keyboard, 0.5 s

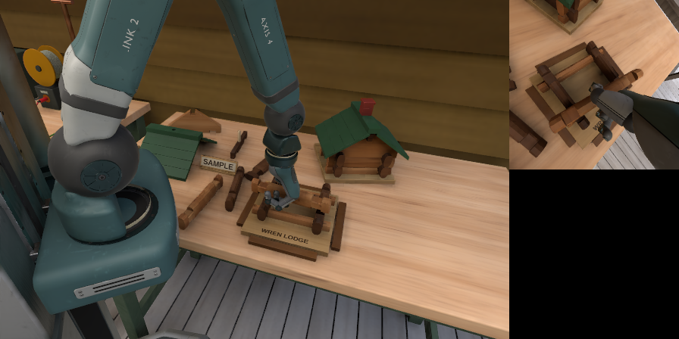R 29 481 554, -59 80 9, 79 60 -12, 0, tips 57 91 70, 23 53 78, 6 33 82. Base. Camera 1375, 1 57 82, 100 -2 0

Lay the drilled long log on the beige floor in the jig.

> d6 f1 s13 q3
